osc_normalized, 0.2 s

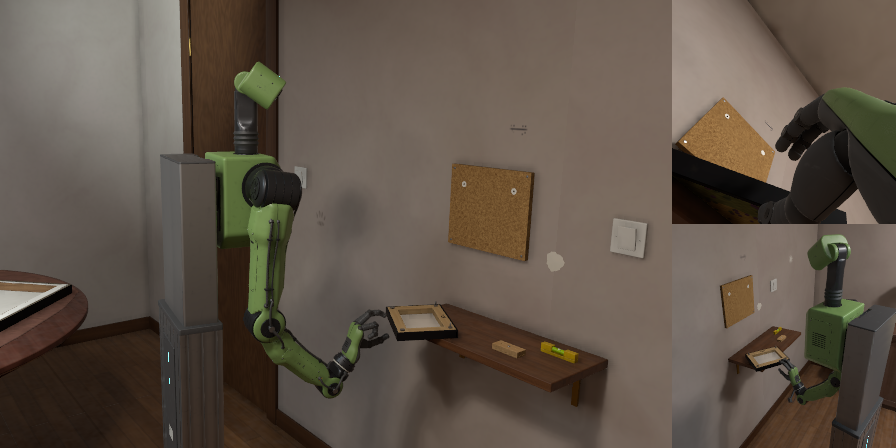R 407 -134 891, 97 -9 21, -21 2 98, 52, tips 15 14 124, 24 80 126, 6 80 126, -10 40 66. Base. Camera -485 -1618 1517, 44 88 -19, 90 -44 2

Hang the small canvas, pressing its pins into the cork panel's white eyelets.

[0.060, 0.013, -0.011, 0.000, 0.000, 0.000, -0.08, 0.000, 0.000, 0.000, 0.000, 0.000, 0.000, 0.000, 0.000, 0.000, 0.000, 0.000, 0.000, 0.000, 0.000, 0.000]
